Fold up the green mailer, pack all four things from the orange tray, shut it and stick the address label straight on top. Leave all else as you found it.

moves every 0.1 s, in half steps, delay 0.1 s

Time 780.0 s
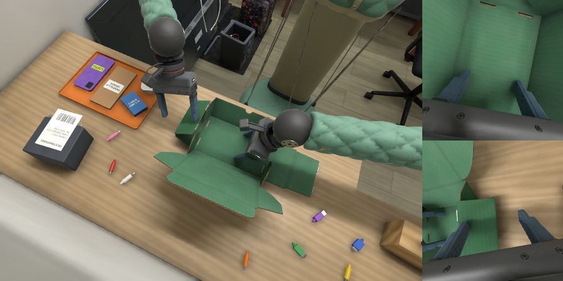C564 R488649336511584446407527524094e455627486 L534667323462591516539500592076e674584290

R551500475488500504492
R555500477496504508500
R556498481501506512466
R548496487505508514500
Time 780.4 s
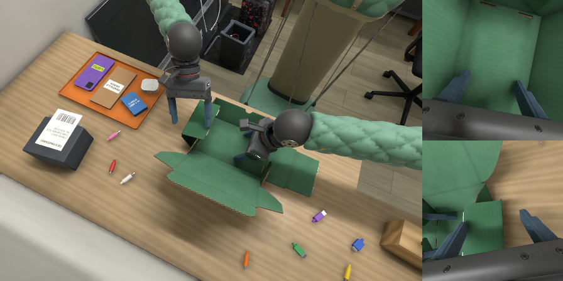C564 R497649331508580440406526522086e458632482 L534667323462591516539500592076e674584290

R538496491507510512500
R524494495504506509500
hold
hold
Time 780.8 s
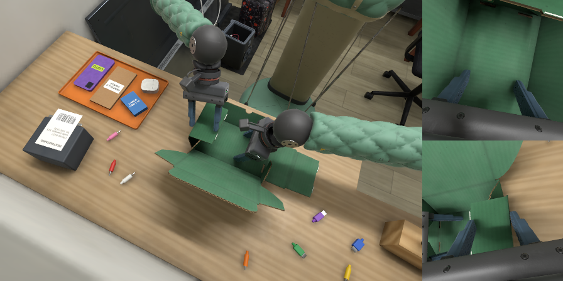C564 R505648329498582443406518528060e461635474 L534667323462591516539500592076e674584290

hold
hold
R501500502
R501502502
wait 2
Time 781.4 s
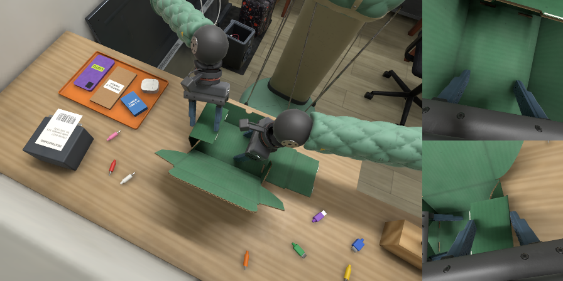C564 R505648329498582443406517528060e461635474 L534667323462591516539500592076e674584290

L507482500e500488497
L516446495499500498500e508468494
L523416490495498494500e511452492
L530416487492498486503e501444492
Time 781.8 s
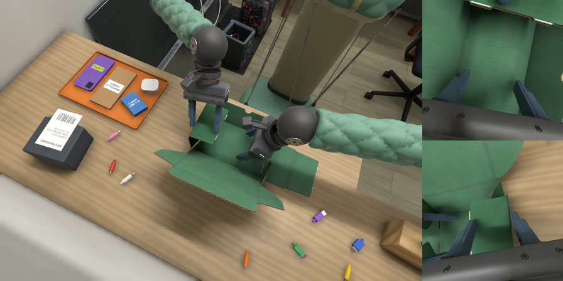C564 R504648329499582443406518528060e461635474 L536659322464592515539500592076e676578289

L534428485490500477500e488438491
L534446482490500473508e475444494
L537458480487500470500e469448496
L546468475486500468516e475450496
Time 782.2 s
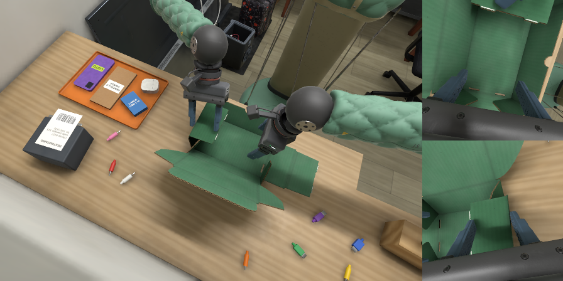C564 R504648329498582443406518528060e461635474 L543646318480598507538501592084e674565288

L563486471486500468500e489464498
L573502471487500472500e500476500
L553506481491500482500
L525504494
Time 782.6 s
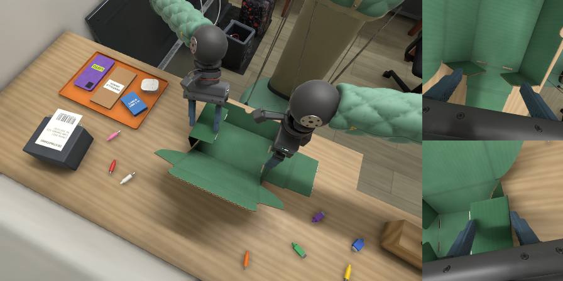C564 R504648329498582443406518528060e461634475 L554645313498600500538501592100e675559288

hold
hold
R501500502 L497510502
L495520504
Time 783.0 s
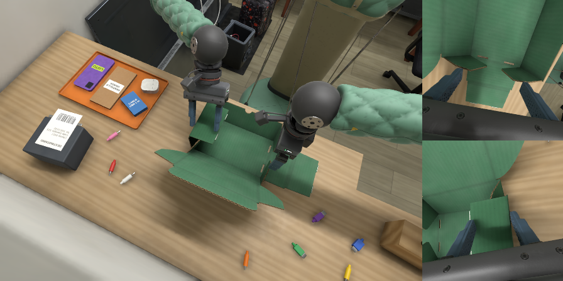C564 R504648329498582443406518528060e461634475 L555646313499600499538501592100e674559287

L498524504
L502518503
L506516505
L506520505500500500494
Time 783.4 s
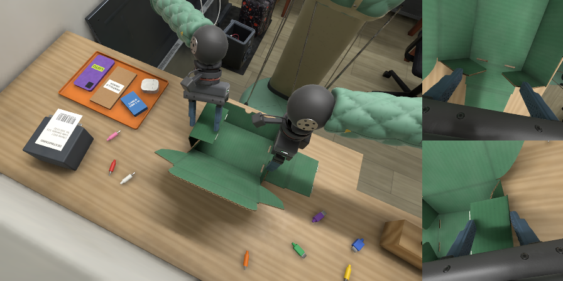C564 R505648329498582443406518528060e461634475 L554649313499600498538502592100e674561288

L506522505
L506524505500500500479
L506524508498500501500
L506522505498500501486
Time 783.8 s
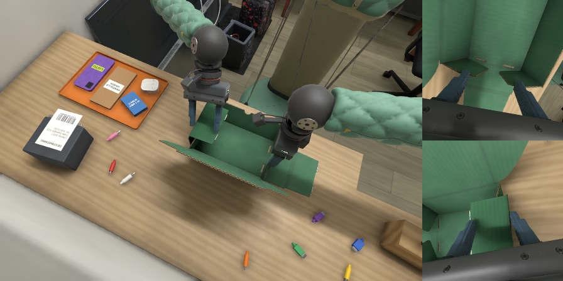C564 R504648330498582443406517528060e461634475 L554650314499600498538502592077e674561288

L508524507
L506522505500500500488
L508524507
L506522505500500500490
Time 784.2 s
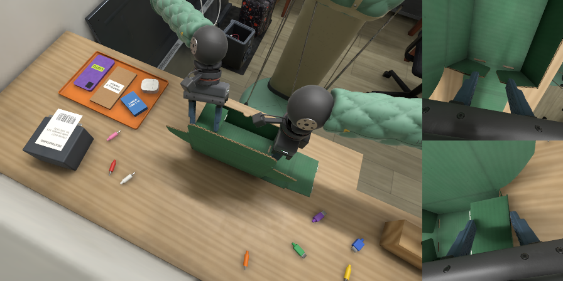C564 R504648329498582443406517528060e461634475 L555651314499600498538502592049e674562288

L505524506502500499500
L505520506503500498494
L505520506
hold
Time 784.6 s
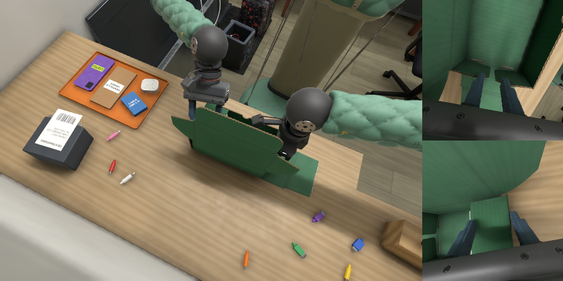C564 R504648329498582443406517528060e461634474 L555652314499600499538501592028e674563288

hold
R505502496501504504500 L504516502492500503500
R507508492504506509500 L503516500488500504500e490504500
R508518494507508512500 L504516502491500504500e490502500
R504524499506510515496 Le493508500
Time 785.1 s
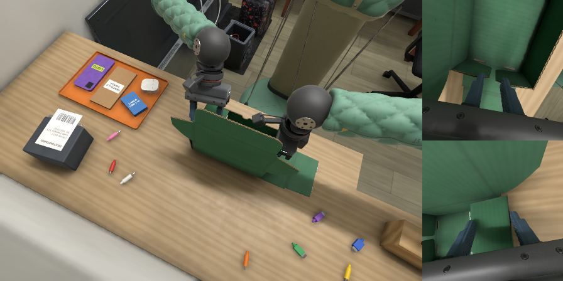C564 R505649328494583444406513531060e462636471 L555652314498600494538507592028e673561288

R501528504506512518500
R498528507506512518487
R496534508507508512500
R493530508504504509487
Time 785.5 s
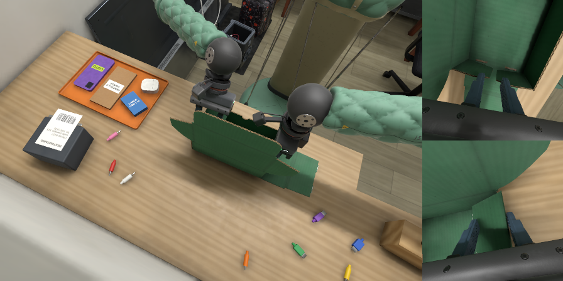C564 R505655329481584448407502538047e464638469 L555652314497600493538508592028e674561288

R490524507502504506500
R492518506502504503490
R489510506501502502500
R491510504501500502490
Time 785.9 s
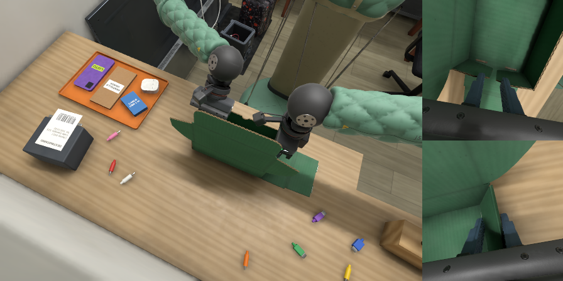C564 R503660330476584451409498540027e465639469 L555652314497600493538508592028e674561288

R489512506501500502491
R491512504501502502490
R492518503501502502495
R497524502e502504499
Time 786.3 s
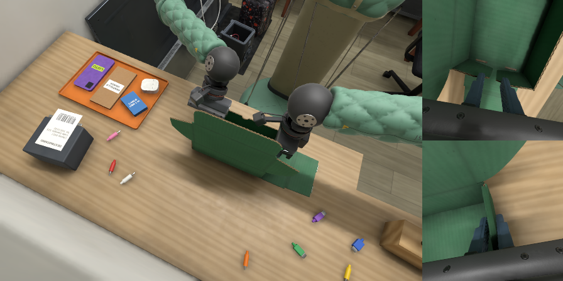C564 R501662331477584451408498540012e464639471 L555652314497600493538508592028e674561288

R497526502
R497522500500502503495
R497522500
R497522500
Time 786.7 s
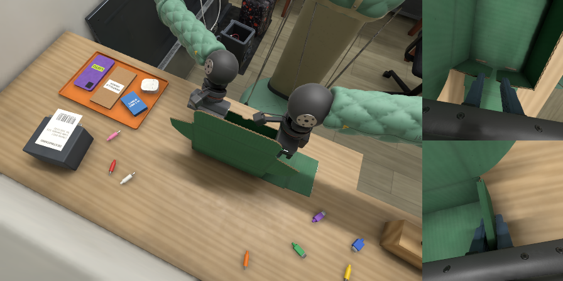C564 R501665331476584452409497541013e464639472 L555652314497600493538508592028e673561288

R499524498
R497526500
R499524498498500504497
R497524500498500504497
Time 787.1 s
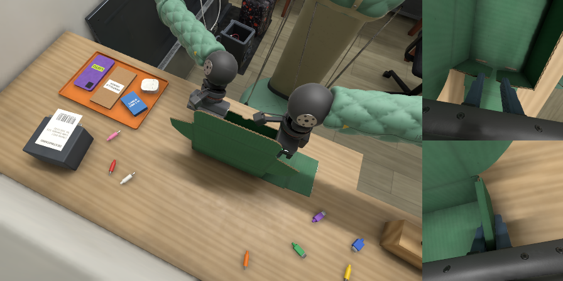C564 R501665331477585452408498540010e464639472 L555652314497600493538508592028e673561288

hold
hold
R497514500 L505488506
R497506500 L508462511502500499481
R497504500 L516444525502490499500
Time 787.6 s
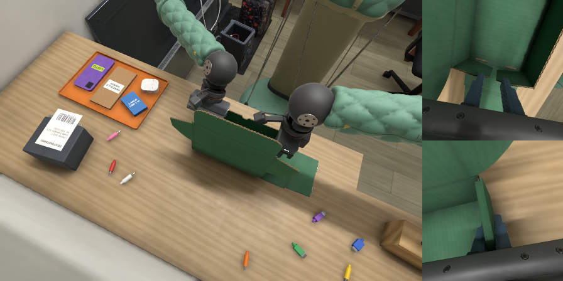C564 R501665331478585452408498540009e464639472 L555651314497600493538507592030e674561288

L529440533500478500500
L537456523503468500500
L540476503504464499500e533496501
L536488488504462499500e533498501
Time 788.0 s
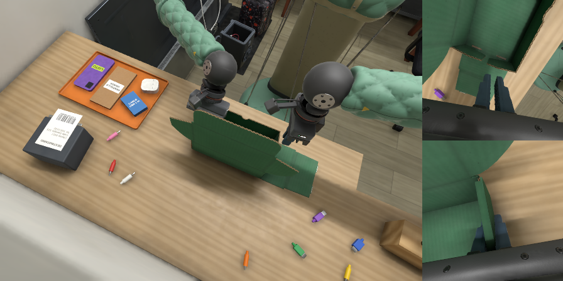C564 R501665331478585452408498540009e464639472 L562641318498600495519506598009e680557288

L534488485503462500500e531500502
L533490488504462499500e531504502
L534488489504462499500e530504503
L533488488504464499500e534502502
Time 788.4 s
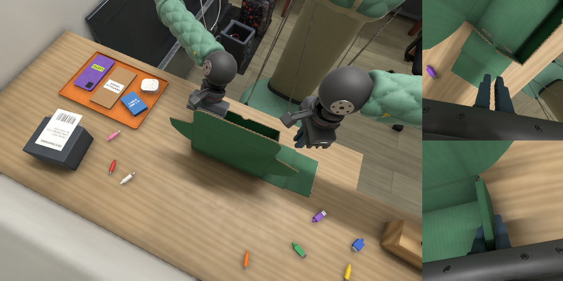C564 R501665331478585452408498540009e464639472 L568639315500600497492503600009e688556288

L535488487503464500504
L532496486503462500500
L525504486504462502512
L519516486504462502500
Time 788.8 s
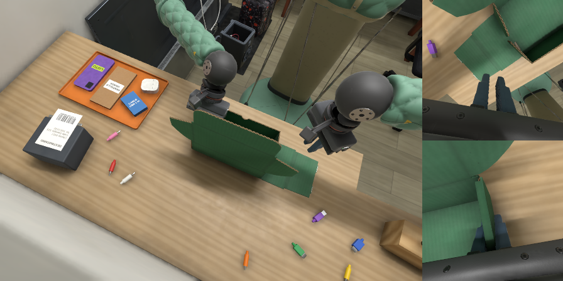C564 R501665331478585452408498540009e464639472 L574638313500600499469501595020e694556289

L515524486504464502509
L513528488503464500500e511520502
L513528488501462502508e507518502
L513528488502462503500e510516503
